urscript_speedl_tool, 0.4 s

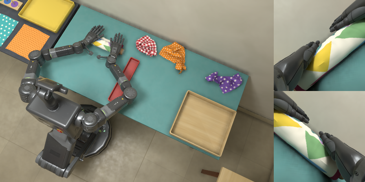R -153 1629 846, 12 86 50, 19 -52 84, 30, tips 56 104 74, 26 144 97, 4 153 102, -18 145 97, -39 121 88. L -302 1629 917, 31 86 41, -52 52 -68, 30, tips 56 -103 75, 27 -143 97, 4 -153 102, -18 -145 98, -40 -122 85. Base. Camera 1626, 1 96 28, 100 -1 0

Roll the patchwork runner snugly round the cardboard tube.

speedl(in_tool([0.008, -0.029, -0.017, 0.00, 0.00, 0.00]), a=5) # right
rq_move(176) # right
set_thumb([-0.003, 0.001, 0.002]) # right
set_index([0.000, 0.000, 0.000]) # right
set_middle([0.000, 0.000, 0.000]) # right
set_ring([0.000, 0.000, 0.000]) # right
set_little([0.000, 0.000, 0.000]) # right
speedl(in_tool([0.008, 0.031, -0.017, 0.00, 0.00, 0.00]), a=5) # left
rq_move(176) # left
set_thumb([0.004, 0.000, -0.003]) # left
set_index([0.000, 0.000, 0.000]) # left
set_middle([0.000, 0.000, 0.000]) # left
set_ring([0.000, 0.000, 0.000]) # left
set_little([0.000, 0.000, 0.000]) # left
set_base([0.000, 0.000, 0.000])
